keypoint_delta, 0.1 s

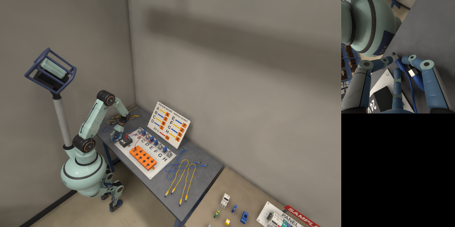R -460 1180 994, -43 71 -57, 43 71 56, 25, tips 0 -22 146, 18 8 146, -18 8 146. Base. Camera 1191, 5 64 77, 100 -7 0

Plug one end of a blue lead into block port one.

R499502499503503504499495498t500497501i490497501m510497501
